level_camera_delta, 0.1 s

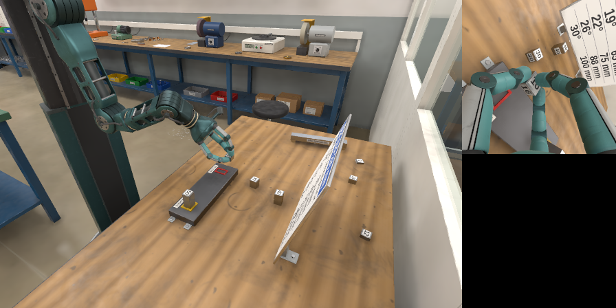R -10 436 672, 73 60 -33, -8 -40 -91, 13, tips 0 -20 152, 3 2 150, -18 11 152. Base. Camera 540, -1 55 84, 100 1 0

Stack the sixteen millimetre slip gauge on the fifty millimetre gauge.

R458492463499502501487t500506497i498498498m508495496
